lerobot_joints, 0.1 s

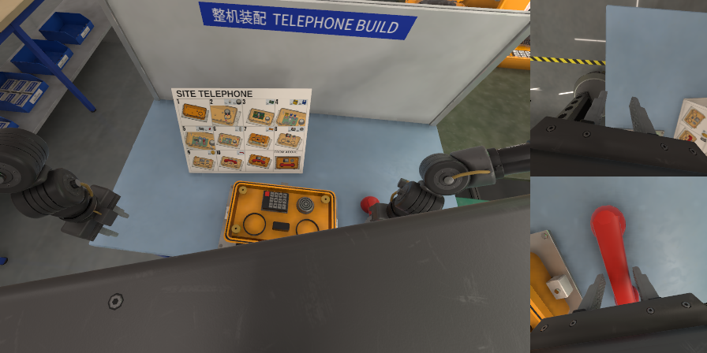R joints 63 66 -123 127 -43 -40 -27, 233 -386 857, 0 0 -100, -29 -96 0, 49. L joints 91 55 -124 134 -65 -22 -132, 330 340 972, 0 0 -100, 90 -44 0, 40. Torso joints 884. Base. Camera 112 -11 1559, 44 -8 -90, -17 -99 0
{"right_j1.pos": 63.3, "right_j2.pos": 65.9, "right_j3.pos": -123.3, "right_j4.pos": 126.9, "right_j5.pos": -42.8, "right_j6.pos": -40.4, "right_j7.pos": -26.8, "right_grip.pos": 44, "left_j1.pos": 90.7, "left_j2.pos": 54.5, "left_j3.pos": -123.6, "left_j4.pos": 134.3, "left_j5.pos": -64.7, "left_j6.pos": -21.7, "left_j7.pos": -131.5, "left_grip.pos": 37, "t1.pos": 884.2, "forward.pos": 0.0, "left.pos": 0.0, "turn_left.pos": 0.0}

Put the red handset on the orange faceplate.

{"right_j1.pos": 61.5, "right_j2.pos": 65.3, "right_j3.pos": -123.1, "right_j4.pos": 125.0, "right_j5.pos": -40.4, "right_j6.pos": -40.5, "right_j7.pos": -28.8, "right_grip.pos": 44, "left_j1.pos": 90.7, "left_j2.pos": 54.5, "left_j3.pos": -123.6, "left_j4.pos": 134.3, "left_j5.pos": -64.7, "left_j6.pos": -21.8, "left_j7.pos": -131.6, "left_grip.pos": 37, "t1.pos": 884.3, "forward.pos": 0.0, "left.pos": 0.0, "turn_left.pos": 0.0}
